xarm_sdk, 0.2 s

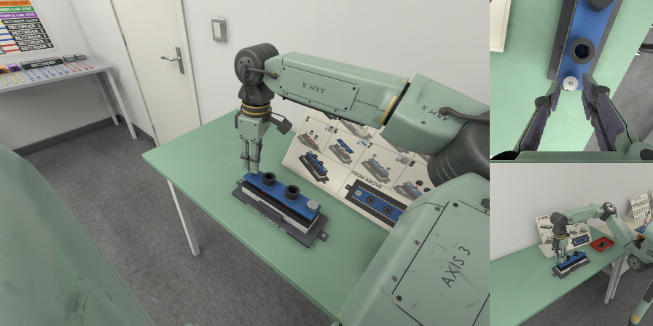R 568 306 121, 0 0 -100, -97 -25 0, 33. Base. Camera 222 54 476, 59 48 -64, 63 -77 0
arm.set_servo_cartesian([567.8, 306.3, 121.0, -179.8, 0.1, -75.7])
arm.set_gripper_position(234)
base.move(0.0, 0.0, 0.0)

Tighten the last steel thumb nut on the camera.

arm.set_servo_cartesian([556.9, 296.0, 153.0, -179.8, 0.1, -64.7])
arm.set_gripper_position(518)
base.move(-0.1, -0.1, 0.0)
